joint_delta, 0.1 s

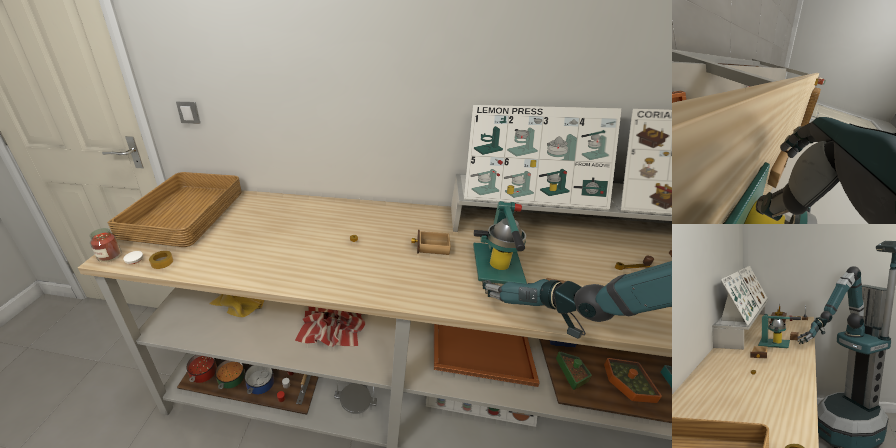R joints -7 7 135 -28 -73, 587 39 45, 72 -49 -49, 55 84 -3, 69, tips 15 5 124, 21 88 125, 4 89 125. Torso joints 468. Base. Camera 118 762 725, 76 -37 -53, -46 -89 -3

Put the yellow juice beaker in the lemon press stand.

done
